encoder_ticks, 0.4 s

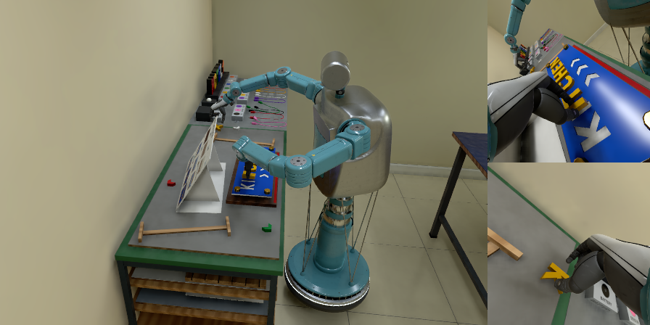R joints 106 66 -119 64 91 -36 20, 591 -570 888, 0 1 -100, 96 -29 -1, 26, tips 15 18 124, 15 76 126, 6 43 74. L joints 89 36 -86 93 110 -63 -52, 475 75 913, -1 -1 -100, 20 98 -1, 2, tips 15 -34 124, 17 -57 125, 7 -45 62. Torso joints 265. Base. Camera 649 1515 1820, -9 -86 -50, -100 9 2
3257,2798,694,2777,3085,1643,2274,26,15,18,124,15,76,126,6,43,74,3063,2453,1067,3103,3305,1330,1457,2,15,-34,124,17,-57,125,7,-45,62,265,0,0,2048

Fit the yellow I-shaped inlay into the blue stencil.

3245,2788,700,2750,3097,1648,2261,27,16,18,124,15,76,126,6,43,75,3063,2454,1067,3104,3305,1331,1457,0,18,-50,119,19,-42,119,7,-45,62,265,0,0,2048
